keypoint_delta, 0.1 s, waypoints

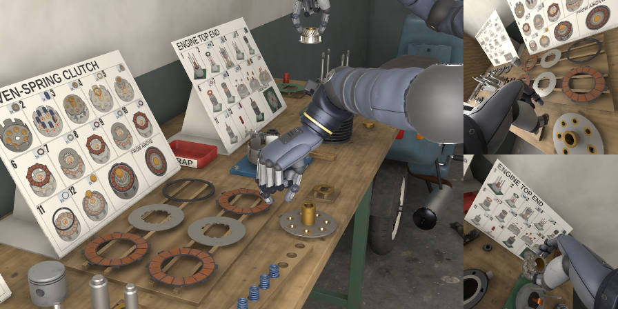R 211 268 1565, 0 100 0, -93 0 36, 38, tips 15 19 124, 24 72 125, 6 73 125, -10 43 56, -22 42 51. L 83 454 929, 0 100 1, 97 0 24, 10, tips 15 -29 124, 15 -65 126, 6 -43 74, -10 -41 66, -21 -39 60. Base. Camera 532, 0 37 93, 100 0 0

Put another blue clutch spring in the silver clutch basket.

R500499500487500505514500494t502529492i498486497m500486496r500499500l501498502 L495505450495500499504500501t500500500i500500500m500500500r500500499l500500499 B500500500
